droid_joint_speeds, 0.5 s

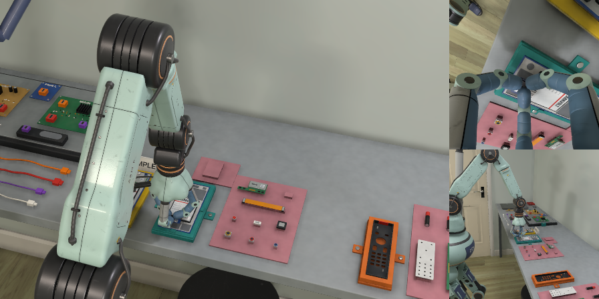R joints -18 26 121 -6 26 6, 378 128 884, 0 -1 -100, 95 30 0, 7, tips 0 -11 133, 10 6 133, -10 6 133. Torso joints 290. Base. Camera -501 -532 1989, 66 40 -63, 54 -84 4

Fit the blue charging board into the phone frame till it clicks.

[-0.01, 0.01, 0.01, 0.00, -0.04, 0.00, 1.00, 0.000, 0.000, 0.000, 0.000, 0.000, 0.000, 0.000, 0.000, 0.000, 0.000, 0.000, 0.000, 0.000]
